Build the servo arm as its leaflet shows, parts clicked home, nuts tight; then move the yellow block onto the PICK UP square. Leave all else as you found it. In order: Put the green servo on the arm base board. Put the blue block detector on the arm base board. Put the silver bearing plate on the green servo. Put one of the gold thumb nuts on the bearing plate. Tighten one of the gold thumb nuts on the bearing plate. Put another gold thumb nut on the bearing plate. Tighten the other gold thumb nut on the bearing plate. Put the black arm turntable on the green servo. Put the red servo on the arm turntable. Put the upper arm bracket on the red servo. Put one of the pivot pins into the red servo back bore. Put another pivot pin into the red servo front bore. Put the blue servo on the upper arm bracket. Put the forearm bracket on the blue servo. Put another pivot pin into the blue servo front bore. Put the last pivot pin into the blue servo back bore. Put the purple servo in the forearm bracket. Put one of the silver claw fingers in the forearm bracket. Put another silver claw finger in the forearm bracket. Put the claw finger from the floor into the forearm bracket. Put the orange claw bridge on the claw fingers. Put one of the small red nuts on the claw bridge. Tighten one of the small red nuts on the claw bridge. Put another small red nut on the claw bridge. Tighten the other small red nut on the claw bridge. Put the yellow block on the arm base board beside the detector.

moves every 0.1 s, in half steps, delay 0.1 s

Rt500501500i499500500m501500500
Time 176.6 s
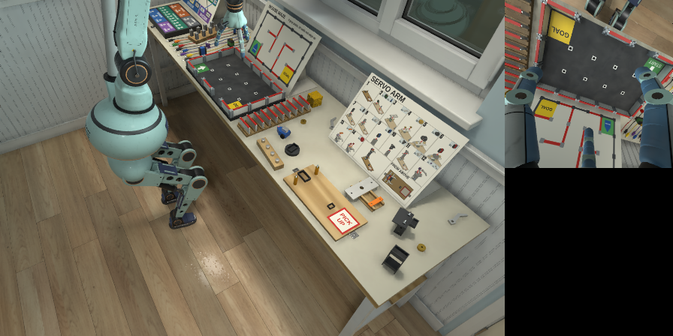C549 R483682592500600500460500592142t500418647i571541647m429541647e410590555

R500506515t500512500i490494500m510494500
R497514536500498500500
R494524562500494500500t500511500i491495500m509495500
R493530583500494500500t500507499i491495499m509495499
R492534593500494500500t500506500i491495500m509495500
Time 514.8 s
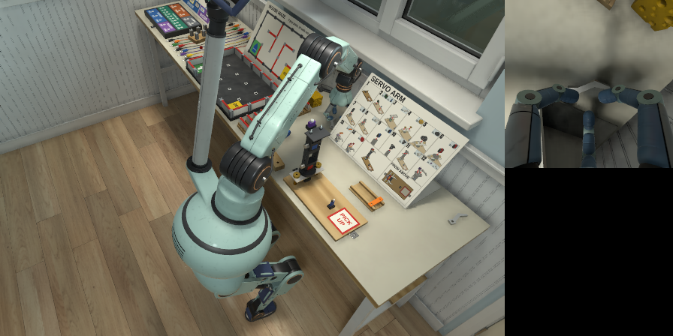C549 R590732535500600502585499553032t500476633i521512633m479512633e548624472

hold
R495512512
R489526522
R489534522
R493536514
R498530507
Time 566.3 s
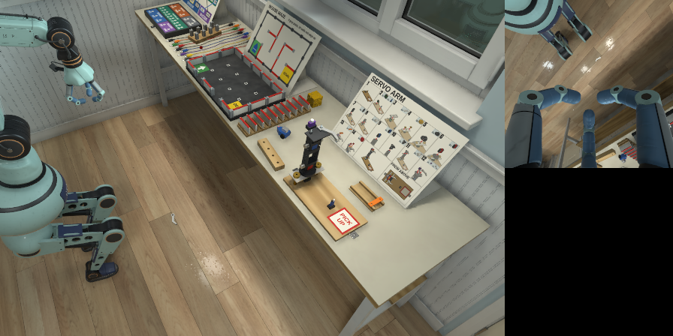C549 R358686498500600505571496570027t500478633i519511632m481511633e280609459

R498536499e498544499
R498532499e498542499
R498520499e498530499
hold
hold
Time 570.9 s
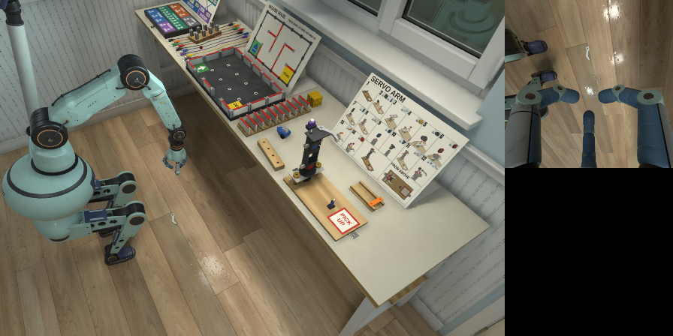C549 R408822534485599493596512475031t500476633i521512632m480512633e393678526

R497618497496518499500
R495616497496516499500
R491612496498514499500
R488598495499510498500
R488584493501506498500
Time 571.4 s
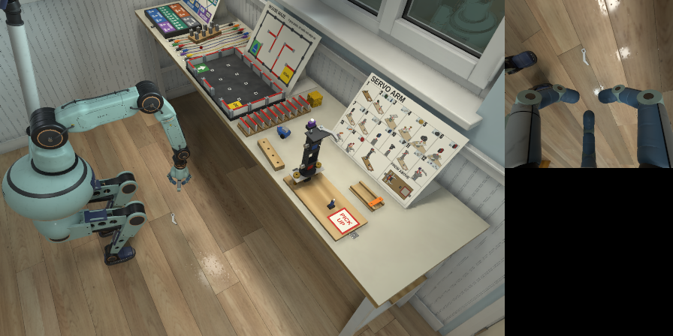C549 R407854533483598492591512460031t500476633i521512632m480512633e399708529

R486574493501506498500
R486570493
R483568492501502496500
R481568491501502496500
R481568491501502496500
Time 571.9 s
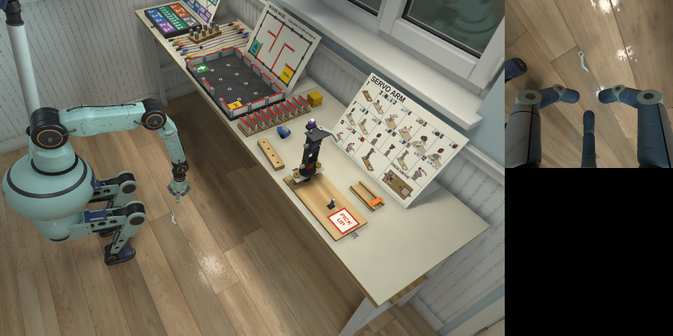C549 R403875531485599493589511455031t500476633i521512632m480512633e398728528

R479568491
R479568491501500496500
R478566489503500495500
R478566489
R478566489501500496500
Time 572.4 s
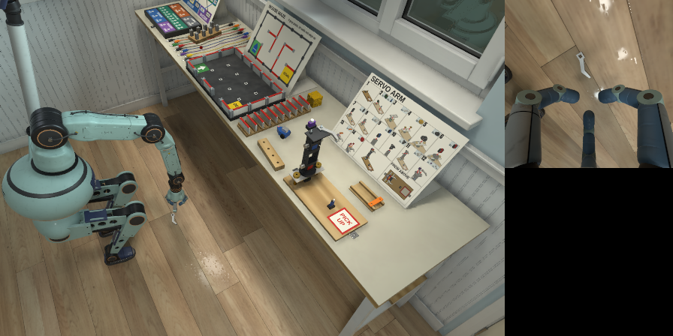C549 R398892529487599493589509455031t500476633i521512632m480512633e394746526

R477568490501500496500
R479566491503500497500
R481558491503500497500
R483546492501500496500
R491526496
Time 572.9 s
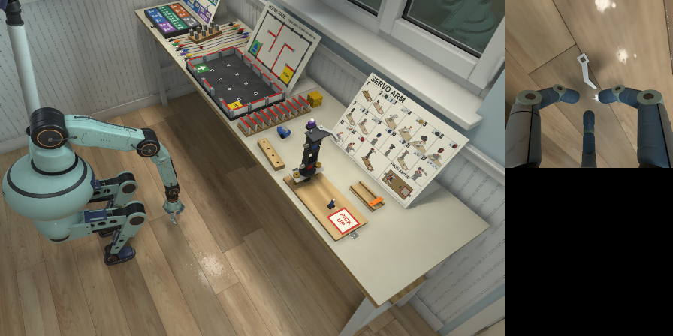C549 R392910526489599495589508454031t500476633i521512632m480512633e386763522

R498508499
hold
R500500500
hold
hold
R497516503501500498500
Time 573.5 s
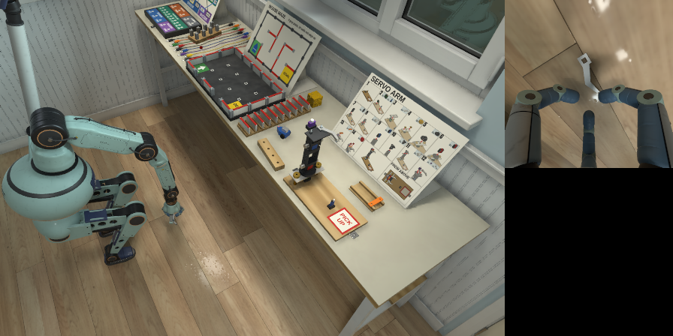C549 R390915525491599495589506454031t500476633i521512632m480512633e383767521

R493532504503500495500
R491538505504500493500
R493538504504500491500
R495534503504500491500
R498530501504500491500
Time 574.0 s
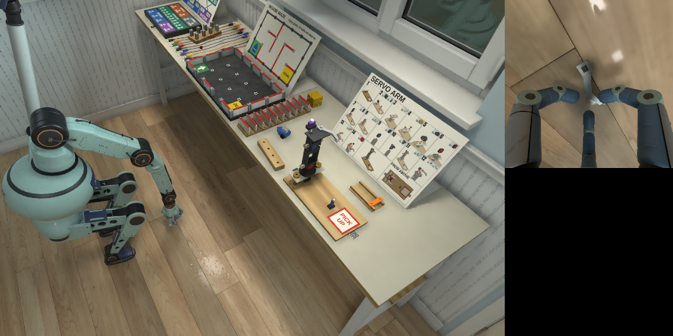C549 R389924526496600498589502455031t500476633i521512632m480512633e377775520

R499524498504500493500
R500518500
R500510500
hold
hold
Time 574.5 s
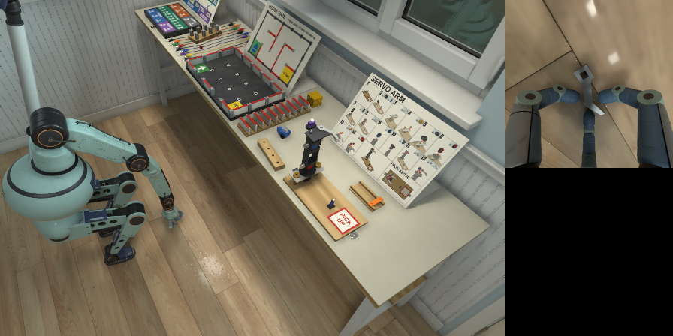C549 R389929527500600500589500455031t500477632i521512632m480512632e372781517

hold
Rt500499500
hold
Ri500501501m499500501
hold
Rt500505500i496498500m504498500
hold
Ri496498500m504497500
Rt500503500i496498500m504497500
Rt500503500i496498500m504497500
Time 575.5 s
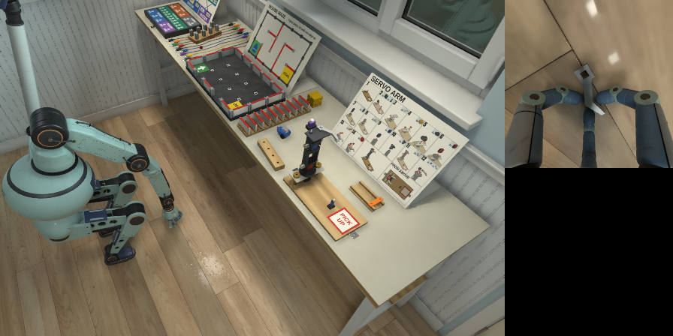C549 R388929526500600500589500455023t500481632i517510632m483510632e372781517

Ri496498500m504498500
Rt500504500i496498500m504498500
Rt500504500i496498500m504498500
Rt500504500i496498500m504498500
Rt500504500i500500501m500500501
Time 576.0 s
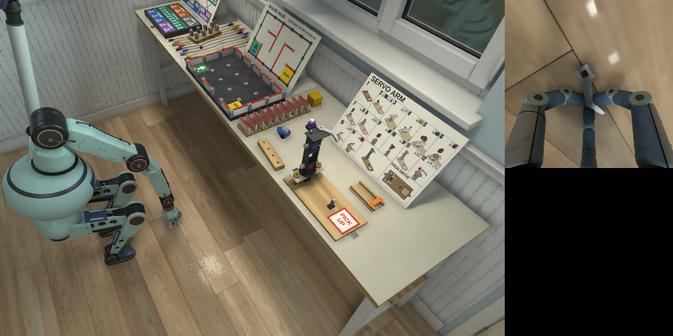C549 R388929526500600500589500455013t500485632i513508633m488507633e372781517

Rt500500499i498499498m502499498
Rt500502497i495497496m505498496
hold
Rt500503498i495497497
Rt500503499m505498498
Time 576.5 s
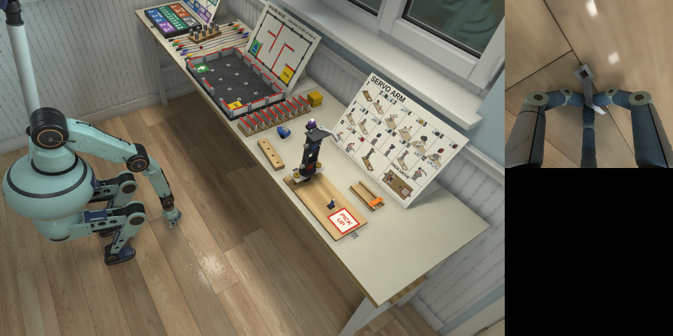C549 R388929526500600500589500455012t500486632i512507632m489506632e372781517

hold
hold
R500496500
R501490502499500502500
R502484501497500505500
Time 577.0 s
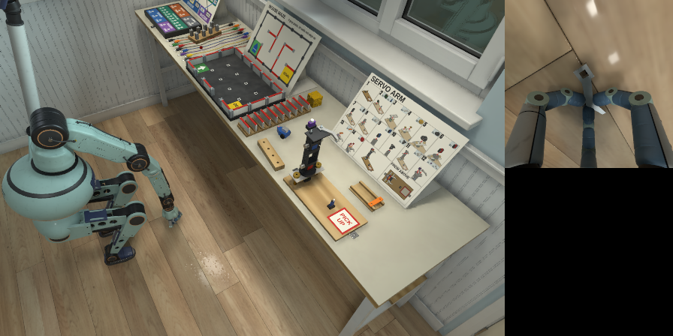C549 R389928526500600500589500455011t500486632i513507632m489506632e372780517

R500482500497500505500
R500480500497500505500
R500478500498500507500
R502476499498500507500
R500478500498500507500
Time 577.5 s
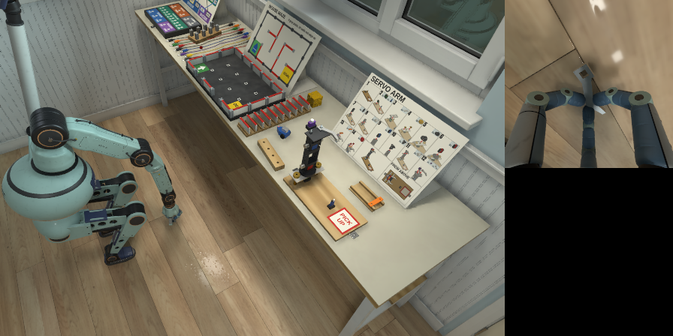C549 R389923527495600498589503455011t500486632i513507632m489506632e377775520

R501482502497500505500
R500486500
R500492500499500502500
hold
hold
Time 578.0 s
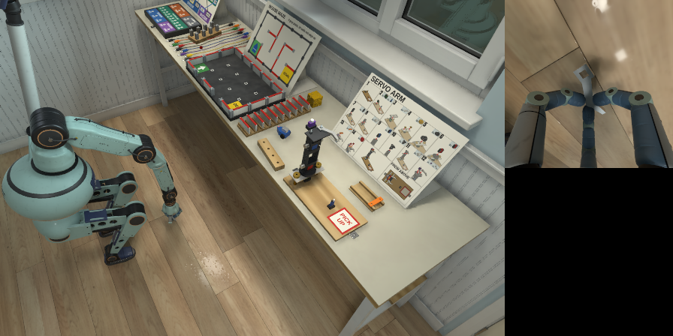C549 R388919526492600496589505455011t500486632i513507632m489506632e380770521

hold
hold
R508480500501500502500
R519460501499500502500m505500497
R523450502499500502500
R522444504499500504500
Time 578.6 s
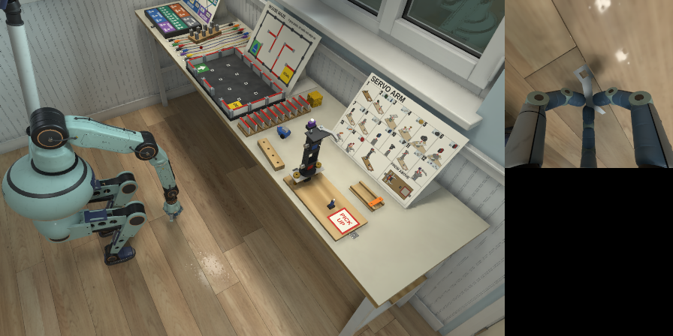C549 R391913527491599495589506455011t500486632i513507632m489506632e383766522

R525432508497500505500
R525418510497500505500
R526410512497500505500
R528406511497500505500
R528402513497500505500
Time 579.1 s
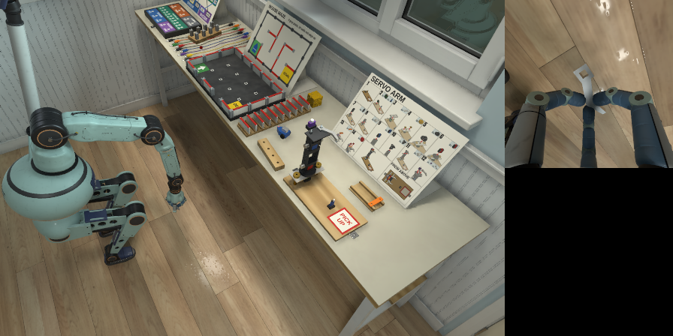C549 R398892529487599494589508454011t500486632i513507632m489506632e393746526

R526402512499500504500
R522402511499500504500
R519402509
R517402508499500502500
R514400507
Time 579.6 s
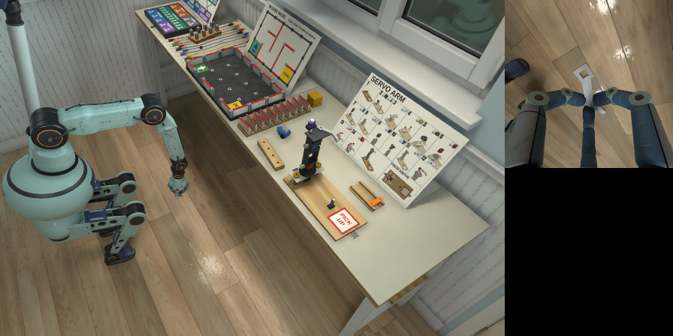C549 R404868532485599493588510454011t500486632i513507632m489506632e399720529

R510398506
R505396505
R502396501
R500396500500500500500
R498396499501500498500
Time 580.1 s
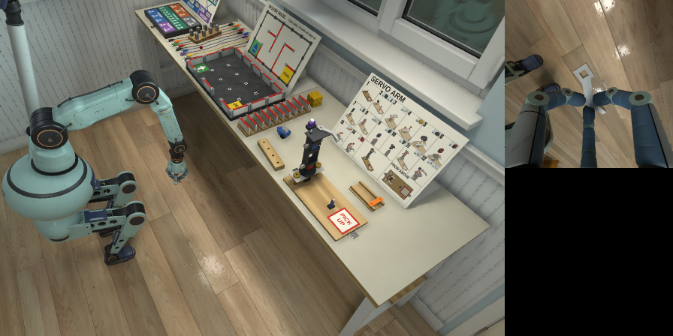C549 R406836533485599493588510454011t500486632i513507632m489506632e397692528

R498396499
R498398499500502500500
R498396499499502498500i494496497m504500498
R496394499
R496394501502500499500
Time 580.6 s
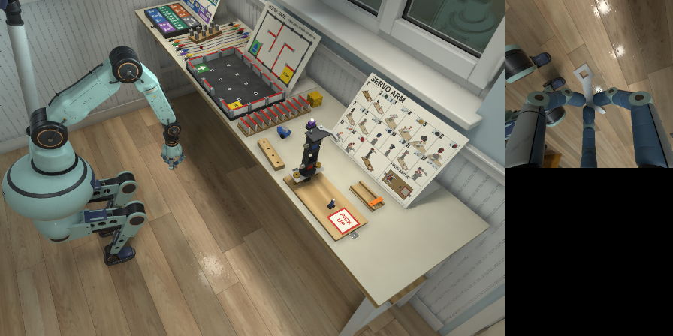C549 R405807532488599494588508454011t500486632i513507633m489506632e388666524

R498396501502500499500
R498396499499500498500
R493398498499500498500
R491396496
R488396493501502498500
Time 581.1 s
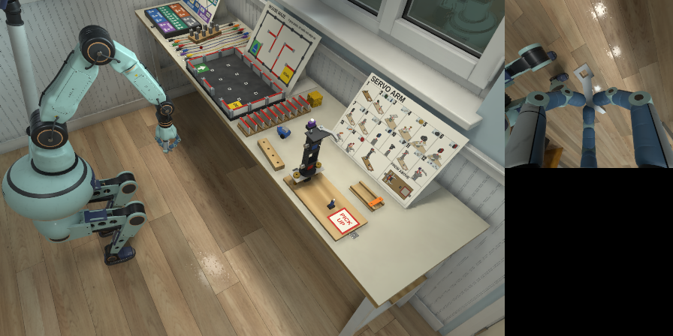C549 R404779532491599495588506454011t500486632i513507633m489506632e372643516

R486398493
R479398491
R477398490501502498500
R474398488
R470400487499502498500
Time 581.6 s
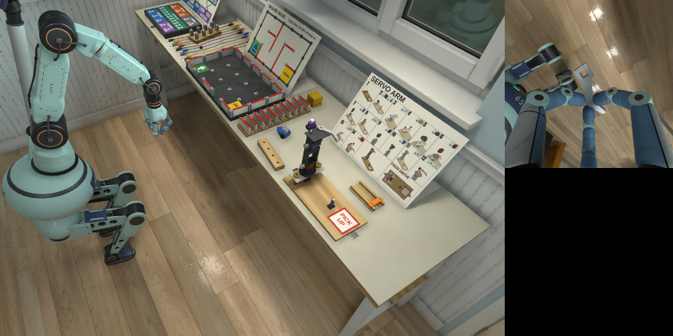C549 R399750530494600497588504452011t500486632i513507633m489506632e350627506

R467404486499502498500
R465402485501502498500
R462404483
R458406482502502499500
R457408480501502498500
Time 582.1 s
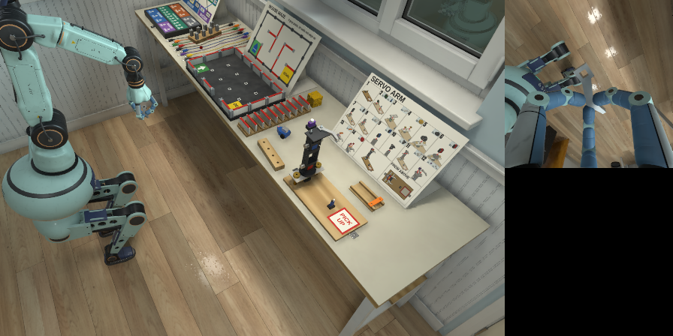C549 R390723525497600499587502451011t500486632i513507633m489506632e325619494

R457406480
R460408482500502500500
R462414483500502500500
R469430486499502498500
R477448490
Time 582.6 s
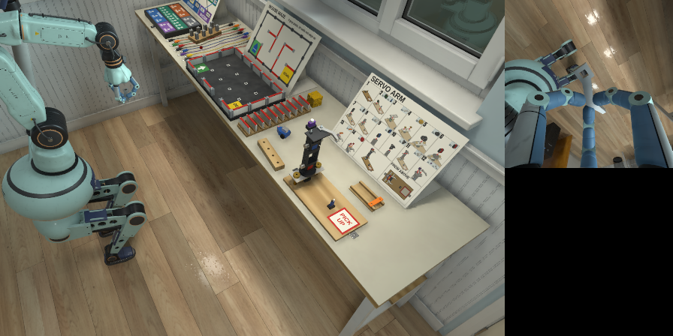C549 R378699520500600500586500450011t500486632i513507633m489506632e303619484

R489472497
R498492501501500502500
hold
Rt500502499i494496495m504501498
hold
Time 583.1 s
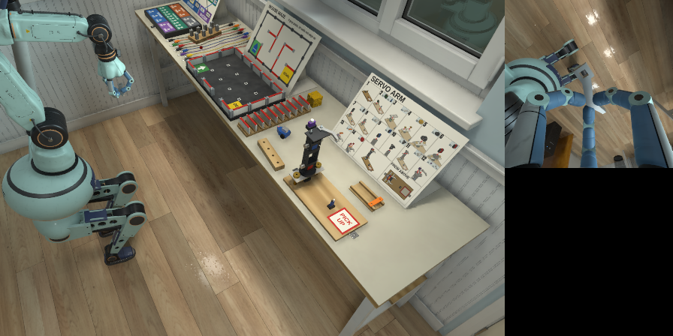C549 R376694519500600500586500449011t500486632i513507633m489506632e298620482

R500492500e498494501
R499480498e498482499
R499466498e498468499
R498452499e498460499
R498446501e495456497
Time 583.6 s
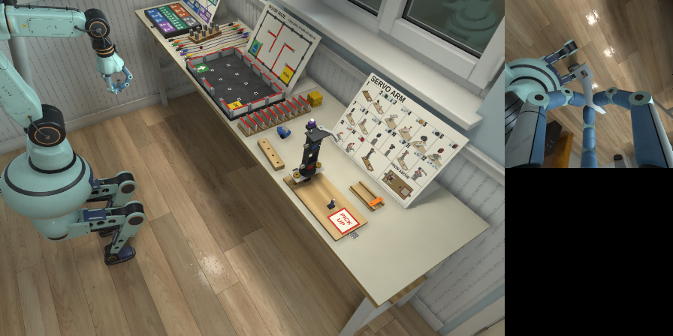C549 R376688519500600500586500449011t500486632i513507633m489506632e298616482

R500452500e498454499
R502460499e500454500
R502460499e500454500
R500462500e499454498
R501460502e499454498
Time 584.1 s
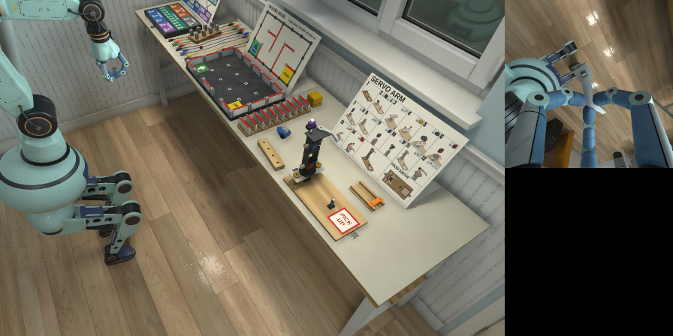C549 R376676519500600500586500449011t500486632i513507633m489506632e298604482

R501460502e500454500
R502462499e500456500
R502462499e500456500
R502466501e502456499
R502480501e502462501
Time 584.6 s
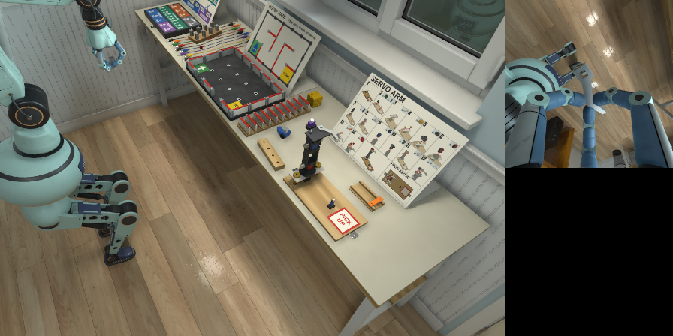C549 R376665519500600500586500449011t500486632i513507633m489506632e298591482

Re502480499
hold
hold
hold
R500498500
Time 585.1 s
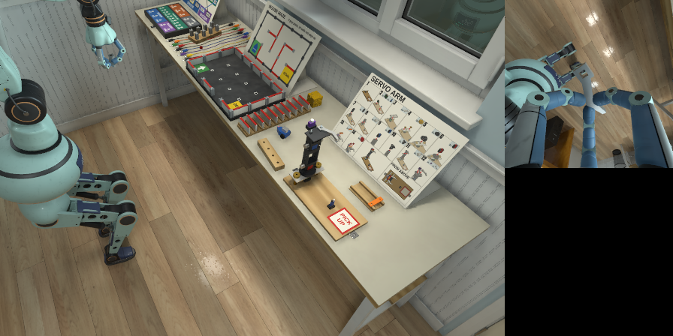C549 R376663519500600500586500449011t500486632i513507633m489506632e299587482

hold
B501498500
B503496500
B505494500
B507492500
B509489500
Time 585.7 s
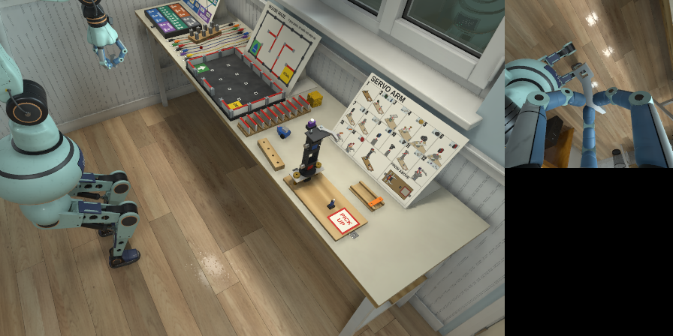C549 R378663518500600500586500449011t500486632i513507633m489506632e300587481

B512486500
B514484500
B515482500
B517480500
B519478500
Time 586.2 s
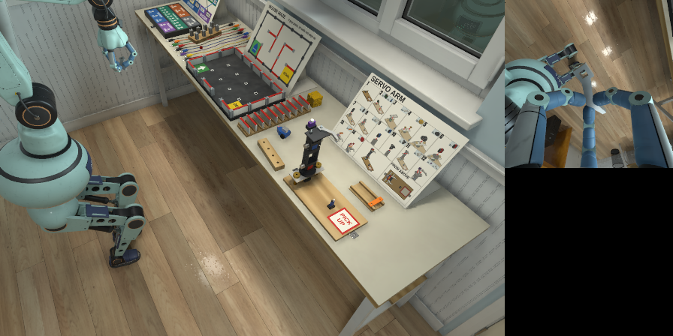C549 R389663513500600500586500449011t500486632i513507633m489506632e309587477

B521476500
B523474500
B524472500
B525471500
B526469500
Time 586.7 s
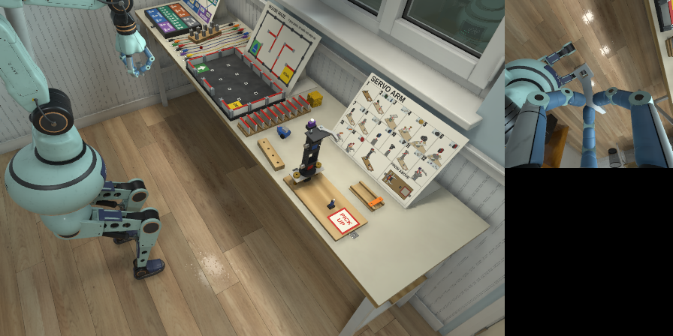C549 R406663506500600500586500449011t500486632i513507633m489506632e326587470

B528467500
B530466500
B530465500
B531464500
B532463499
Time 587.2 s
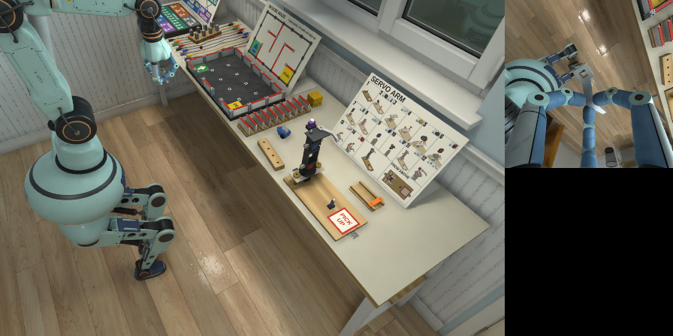C549 R426663497500600500586500449011t500486632i513507633m489506632e348587460

B533462499
B533461500
B534461500
B534460500
B534460500
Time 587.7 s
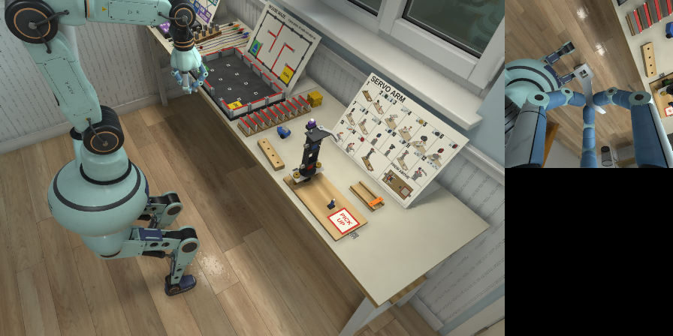C549 R451663485500600500586500449011t500486632i513507633m489506632e373587449

B534460500
B535460500
B534460500
B534461500
B534461500
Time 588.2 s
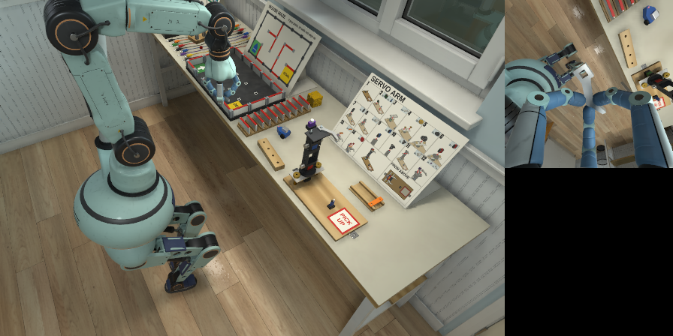C549 R480663472500600500586500449011t500486632i513507633m489506632e399587437

B533462500
B532463500
B531464500
B530465500
B530465500
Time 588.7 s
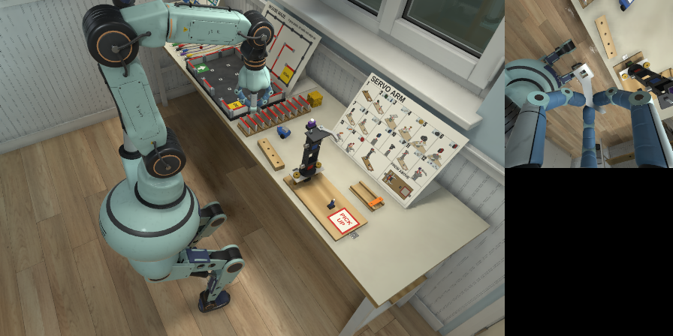C549 R504663461500600500586500449011t500486632i513507633m489506632e424587425

B528467500
B527469500
B526470500
B524472500
B522474500
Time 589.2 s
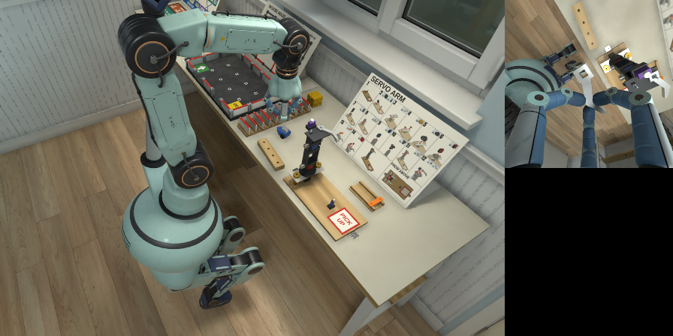C549 R525663452500600500586500449011t500486632i513507633m489506632e445587416

B521475500
B519478500
B518480500
B516482500
B514484500
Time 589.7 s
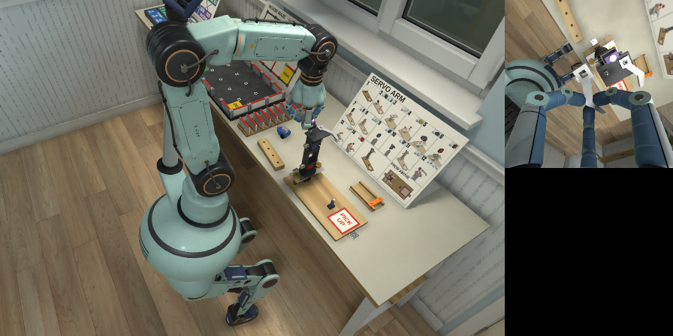C549 R540663445500600500586500449011t500486632i513507633m489506632e461587409

B512486500
B510488500
B507491499
B505494499
B504496500
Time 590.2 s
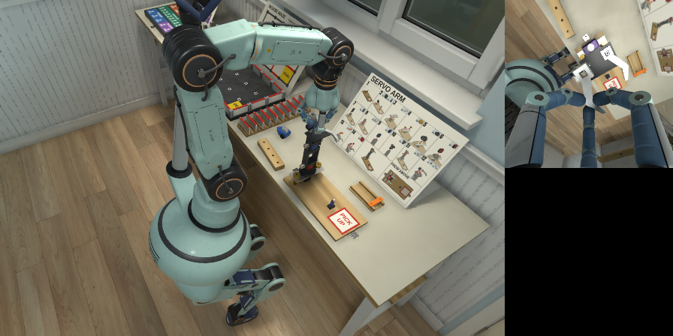C549 R548663441500600500586500449011t500486632i513507633m489506632e470587405

hold
hold
hold
R499518498498502499500
R501536496498504499500
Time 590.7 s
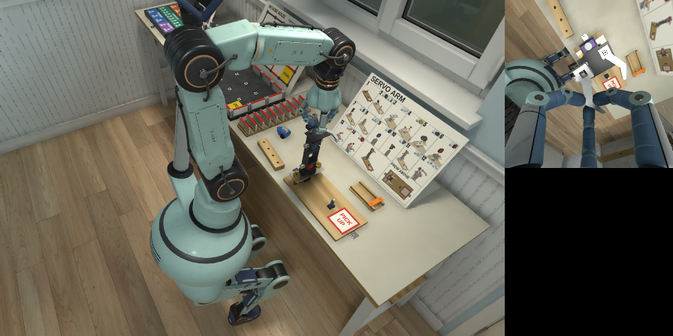C549 R549663441500600500586500449011t500486632i513507633m489506632e471587404

R501538496498504499500
R499532496498504499500
R499528498
R502522499
R500512500
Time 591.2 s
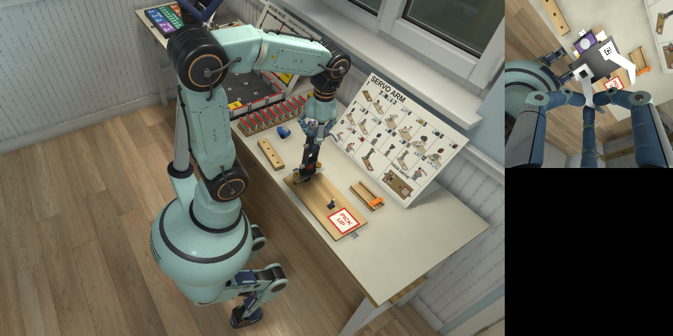C549 R549672440501600498584498446011t500486632i513507633m489506632e473586405

hold
R500500500
hold
hold
hold
R498502501501502504500
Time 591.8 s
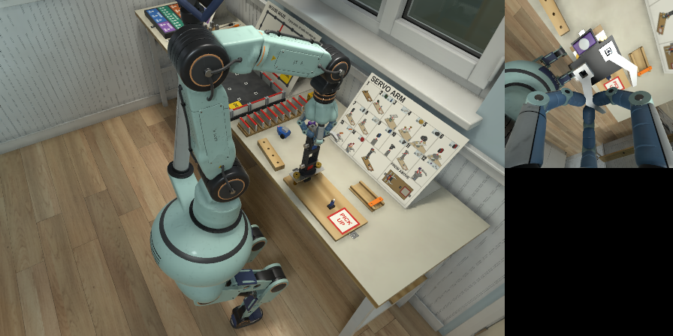C549 R549673440501600498584498446011t500486632i513507633m489506632e473586405

R498502501500502508500
R500506500
R500510500
R498512501i493497495m503500499
R500512500
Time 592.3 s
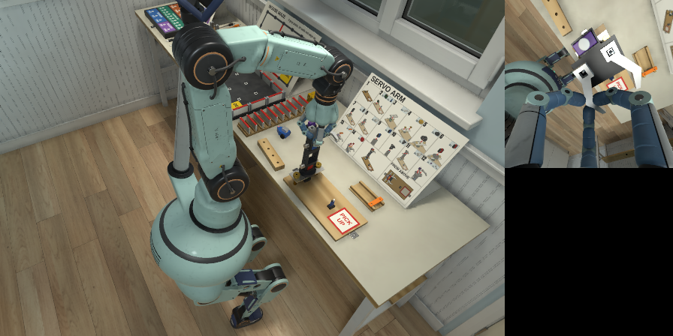C549 R549675440497600498584501446011t500486632i513507633m489506632e475586406

hold
R500502500
hold
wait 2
R498500501498498501500
R498500501498496501500
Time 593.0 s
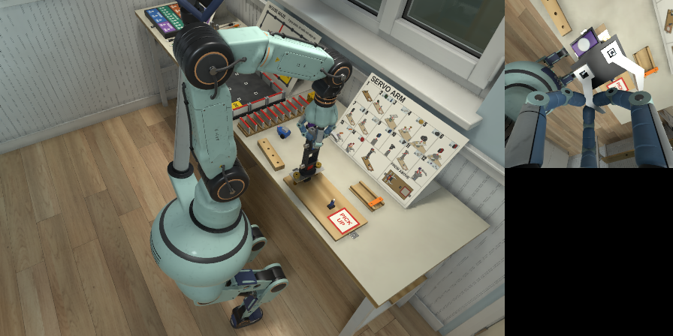C549 R549676440497600498584501446011t500486632i513507632m489506633e475586406

hold
R500500500
R500502500498500501500
R500506500
R500508500
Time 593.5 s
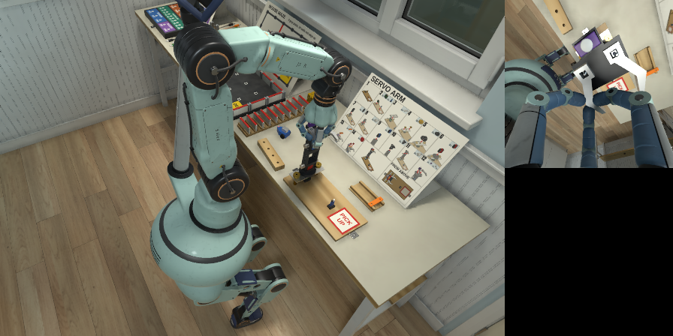C549 R548677440497600496585501447011t500486632i513507632m489506633e476586406

R500508500
R500508500
R500508500
hold
R500502500
